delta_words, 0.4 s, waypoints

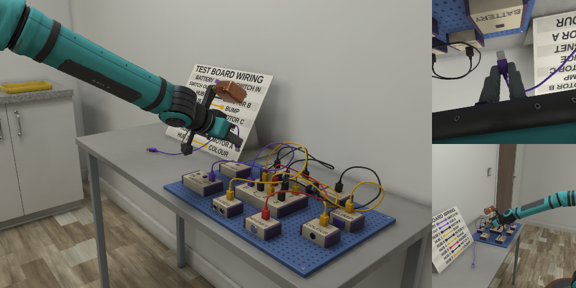R 55 326 1024, 65 55 52, -65 5 76, 14. Camera 1199, 0 31 95, 100 0 0

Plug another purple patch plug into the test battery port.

R right 5 down 38 away 7 tipaway 2 cw 2 tipleft 2 close 14
